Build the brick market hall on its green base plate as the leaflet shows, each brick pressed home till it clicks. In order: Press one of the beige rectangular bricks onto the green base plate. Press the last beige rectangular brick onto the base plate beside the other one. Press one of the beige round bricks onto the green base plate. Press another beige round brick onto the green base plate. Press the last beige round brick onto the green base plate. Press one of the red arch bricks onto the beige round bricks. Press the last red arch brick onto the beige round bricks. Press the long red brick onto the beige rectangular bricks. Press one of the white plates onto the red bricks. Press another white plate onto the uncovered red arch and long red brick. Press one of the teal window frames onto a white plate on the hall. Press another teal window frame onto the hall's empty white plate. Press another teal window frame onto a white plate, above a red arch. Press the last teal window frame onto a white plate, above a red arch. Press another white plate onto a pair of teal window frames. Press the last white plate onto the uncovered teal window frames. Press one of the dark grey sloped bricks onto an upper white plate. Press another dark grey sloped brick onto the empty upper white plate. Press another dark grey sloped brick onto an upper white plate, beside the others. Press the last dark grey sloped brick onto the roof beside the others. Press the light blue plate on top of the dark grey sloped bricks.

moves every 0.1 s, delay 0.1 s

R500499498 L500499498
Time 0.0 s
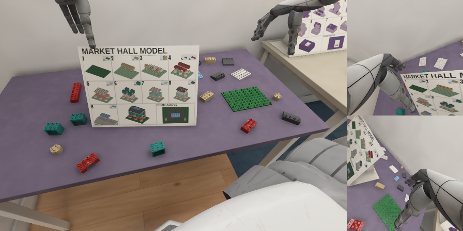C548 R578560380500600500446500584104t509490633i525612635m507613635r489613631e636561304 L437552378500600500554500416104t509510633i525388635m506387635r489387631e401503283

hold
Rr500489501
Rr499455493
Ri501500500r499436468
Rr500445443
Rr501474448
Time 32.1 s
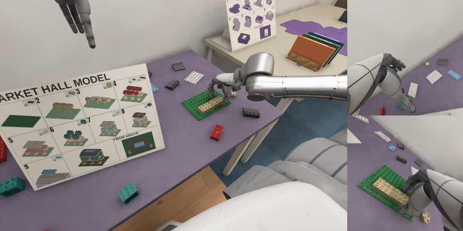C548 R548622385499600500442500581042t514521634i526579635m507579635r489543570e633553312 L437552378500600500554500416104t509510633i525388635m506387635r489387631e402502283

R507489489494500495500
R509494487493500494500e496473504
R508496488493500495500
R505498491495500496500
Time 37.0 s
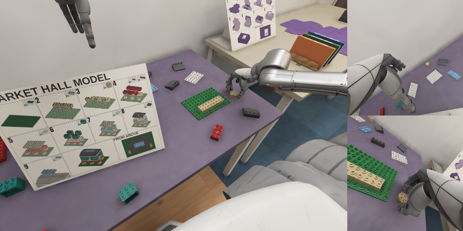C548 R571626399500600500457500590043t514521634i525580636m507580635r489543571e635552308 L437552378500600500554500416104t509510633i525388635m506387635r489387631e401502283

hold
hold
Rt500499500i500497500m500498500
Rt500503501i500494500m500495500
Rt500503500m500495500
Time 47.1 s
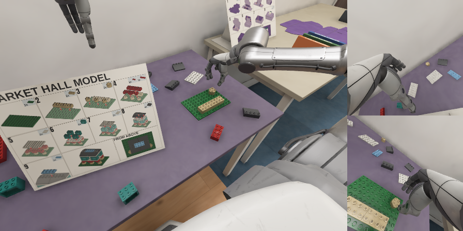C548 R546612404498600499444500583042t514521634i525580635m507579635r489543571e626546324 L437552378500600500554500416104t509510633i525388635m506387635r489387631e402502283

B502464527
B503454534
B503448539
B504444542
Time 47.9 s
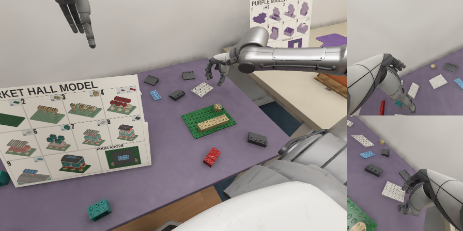C548 R545612404498600499444500583042t514521634i525580635m507579635r489543571e625546324 L437552378500600500554500416104t509510633i525388635m506387635r489387631e401502283

B502470523
B501482514
hold
hold
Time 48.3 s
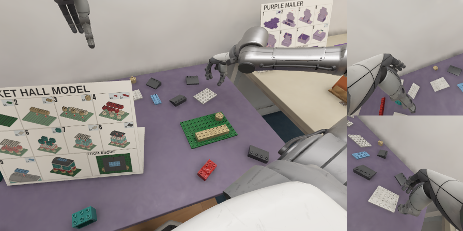C549 R545612403498600498444500583042t514521634i525580635m507579635r489543571e624545323 L436552377500600500554500416104t509510633i525388635m506387635r489387631e400502281

hold
hold
hold
R500497499
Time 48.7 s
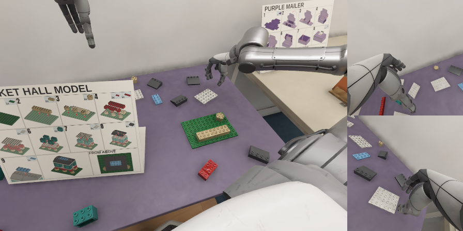C548 R546612404498600499444500583042t514521634i525580635m507579635r489543571e626546324 L437552378500600500554500416104t509510633i525388635m506387635r489387631e402502283

R497493499
R490491500500498500500
R481492503500496500500m500501500
R470495507501494500500
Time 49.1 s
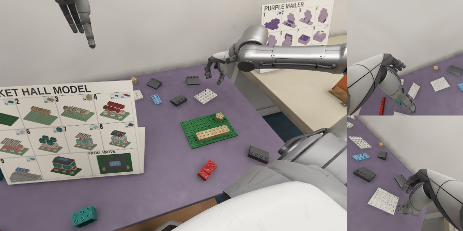C548 R544610404498600499443500582042t514521634i525580635m507579635r489543571e625546325 L437552377500600500554500416104t509510633i525388635m506387635r489387631e402502283

R459499509501492500500
R451501510500491500500
R447501511500490500500 L499499498
R446502511501490500500
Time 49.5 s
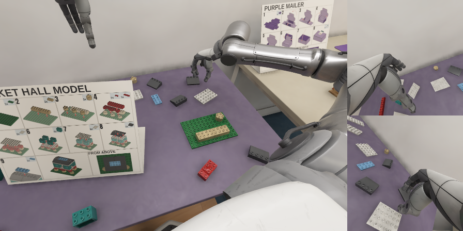C548 R528610408498600498434500576042t514521634i525580635m507580635r489543571e615559335 L437552378500600500554500416104t509510633i525388635m506387635r489387631e402502283

R446502511501490500500
R447503511501490500500
R447503512501490500500
R447503512501490500500
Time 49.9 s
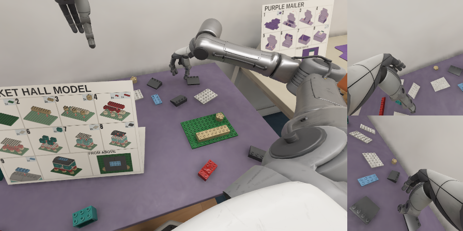C548 R505612413499600498424501565042t514521634i525580635m507580635r489543571e597571348 L437552377500600500554500416104t509510633i525388635m506387635r489387631e402502282

R447502511501490500500
R448502511501491501500
R448503512501491501500
R448504512502490501500
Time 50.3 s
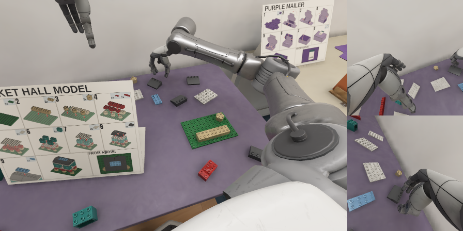C548 R482613419500600498415501552042t514521634i525580635m507580635r489543571e575576358 L437552377500600500554500416104t509510633i525388635m506387635r489387631e402502282

R448503512502490500500
R451504511501491500500
R456506510501491501500
R468508507501491501500
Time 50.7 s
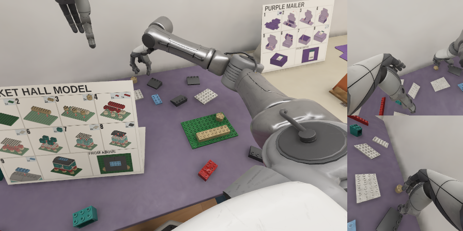C548 R459615424501600499408501539042t514521634i525580635m507580635r489543571e552576363 L437552377500600500554500416104t509510633i525388635m506387635r489387631e402502282

R479509505501493500500
R490507503501496501500
R497504500501497501500
R501502499
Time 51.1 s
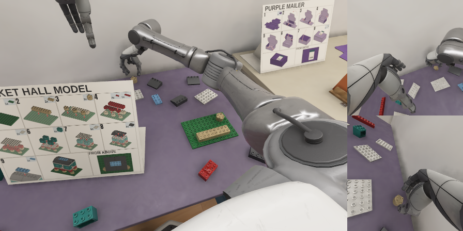C548 R449619427500600499404500529042t514521634i525580635m507580635r489543571e538575363 L437552377500600500554500416104t509510633i525388635m506387635r489387631e403502282

hold
hold
R500499498
hold
hold
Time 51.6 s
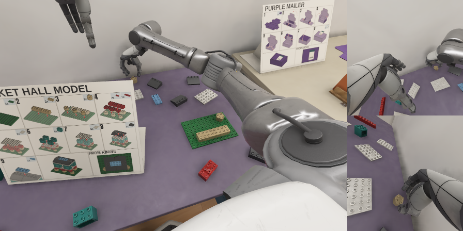C548 R449620427500600500404500527042t514521634i525580635m507580635r489543571e538575363 L437552377500600500554500416104t509510633i525388635m506387635r489387631e402502282

hold
R499502499
R499506498
R499511498
R500514499501500499500
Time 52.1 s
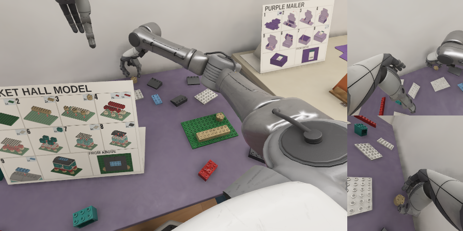C548 R449622427500600500404500527042t514521634i525580635m507580635r489543571e538576363 L437552377500600500554500416104t509510633i525388635m506387635r489387631e402502282

R500512499
R500508498
hold
hold
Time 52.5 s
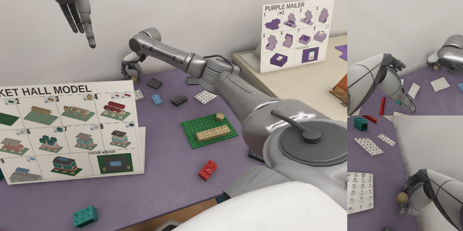C548 R449627427501600500404500527042t514521634i525580635m507580635r489543571e537578362 L437552377500600500554500416104t509510633i525388635m506387635r489387631e402502282

Rt500502500i500498500m500498500
Rt501505500i500495500m500495500
Rt501505500
Rt501505500i500495500m500495500
Rt501504500i500495500m500495500
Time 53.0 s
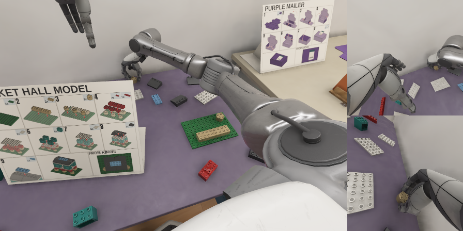C548 R449627427501600500404500527033t514526634i525575635m507576635r489543571e537579362 L437552377500600500554500416104t509510633i525388635m506387635r489387631e402502282

Rt501504500i500495500m500495500
Rt501504500i500495500m500495500
Rt500500499i500499500m500495500
Rt501506499i500497499m500498499
Rt502518495i499492497m500494497r500501498
